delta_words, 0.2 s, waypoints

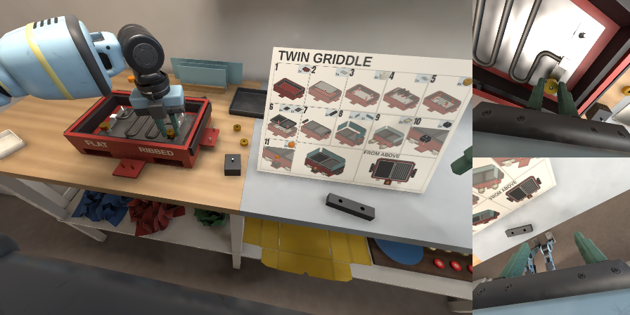R 393 236 162, 0 100 0, 91 0 -41, 80. L -180 354 389, 0 100 1, 99 0 13, 23. Base. Head 10 50. Camera 431, 0 77 64, 100 0 0

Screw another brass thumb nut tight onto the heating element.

R right 0 L right 2 up 1 near 1 cw 28 close 5 B500500500
